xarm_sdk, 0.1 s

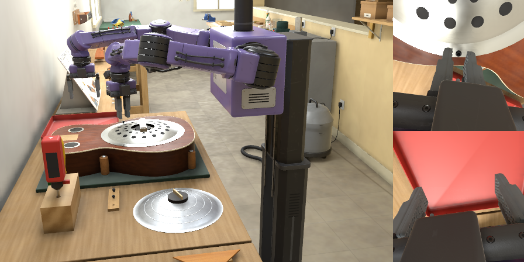R 607 -354 140, 0 0 -100, 100 0 0, 94. L 457 -107 119, 0 0 -100, 94 34 0, 18. Base. Camera 439 1377 552, -15 -93 -32, -99 17 -2
right.set_servo_cartesian([606.5, -353.6, 139.7, 179.9, 0.0, 89.9])
right.set_gripper_position(850)
left.set_servo_cartesian([457.3, -106.8, 118.8, -179.8, 0.2, 109.9])
left.set_gripper_position(163)
base.move(0.0, 0.0, 0.0)

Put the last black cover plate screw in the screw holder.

right.set_servo_cartesian([606.5, -353.5, 139.9, 180.0, 0.1, 89.9])
left.set_servo_cartesian([458.0, -106.2, 115.6, -180.3, -0.1, 109.9])
